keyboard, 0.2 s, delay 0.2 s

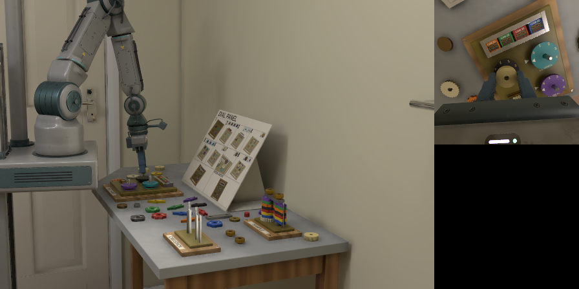R -253 437 1959, 11 99 0, 7 -1 -100, 38. Base. Camera 513, 0 18 98, 100 -1 0

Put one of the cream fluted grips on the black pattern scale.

> f8 x37
